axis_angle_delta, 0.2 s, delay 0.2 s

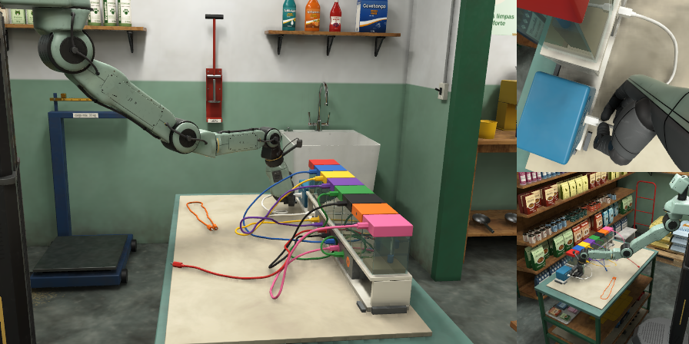R 839 201 55, 57 54 -63, -22 -63 -74, 0, tips 22 44 128, 24 69 130, 8 52 84, -14 49 75. Base. Camera 32 -1440 595, 37 90 -24, 93 -37 2

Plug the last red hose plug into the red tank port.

position: -2.5 -0.3 0.7; gripper: 0.5; thumb: 0.1 -0.6 0.0; index: -0.1 0.6 0.0; middle: 0.0 0.0 0.4; ring: 0.0 -0.1 0.3
base: 0.0 0.0 0.0
